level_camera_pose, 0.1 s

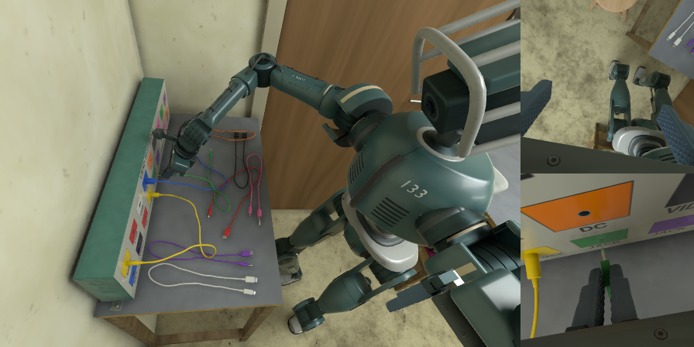R -199 675 523, -48 88 -5, -11 -1 99, 8. L 229 296 15, 0 100 0, -34 0 94, 110. Base. Camera 740, 12 76 63, 99 -15 0
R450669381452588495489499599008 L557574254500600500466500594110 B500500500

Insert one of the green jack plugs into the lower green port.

R449669381453588495489500599000
